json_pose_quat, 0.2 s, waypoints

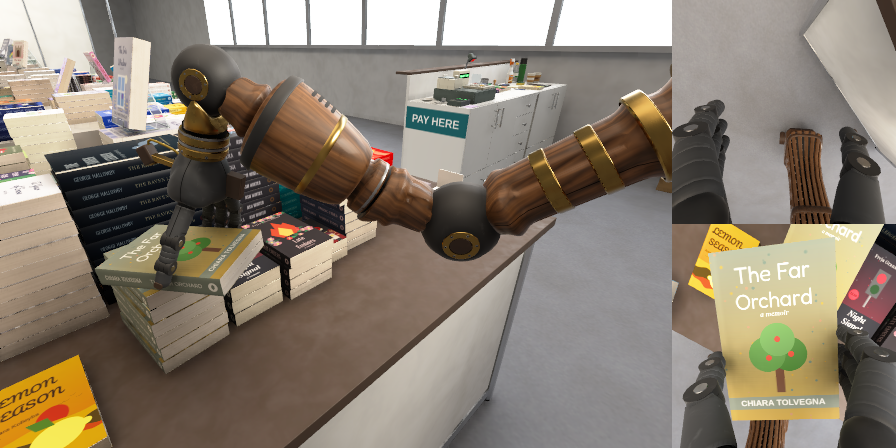R 685 -377 243, 25 -3 -97, -19 -98 -2, 124, tips 0 -78 144, 23 63 147, 0 64 147, -23 64 147. L 699 237 130, 0 0 -100, 0 -100 0, 126, tips 0 76 145, 23 -74 147, 0 -74 147, -23 -74 147. Camera 463 63 510, 4 -89 -46, -100 -4 -1
{"right": {"position": [0.685, -0.377, 0.243], "rotation": [0.004, 0.987, -0.097, 0.127], "gripper": 0.124, "thumb": [0.000, -0.078, 0.144], "index": [0.023, 0.063, 0.147], "middle": [0.000, 0.064, 0.147], "ring": [-0.023, 0.064, 0.147]}, "left": {"position": [0.699, 0.237, 0.130], "rotation": [0.000, -1.000, 0.000, 0.000], "gripper": 0.126, "thumb": [0.000, 0.076, 0.145], "index": [0.023, -0.074, 0.147], "middle": [0.000, -0.074, 0.147], "ring": [-0.023, -0.074, 0.147]}}

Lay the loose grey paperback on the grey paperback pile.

{"right": {"position": [0.724, -0.408, 0.237], "rotation": [0.019, 0.963, -0.229, 0.138], "gripper": 0.110, "thumb": [0.000, -0.050, 0.152], "index": [0.023, 0.048, 0.149], "middle": [0.000, 0.048, 0.149], "ring": [-0.023, 0.049, 0.149]}, "left": {"position": [0.699, 0.237, 0.131]}}
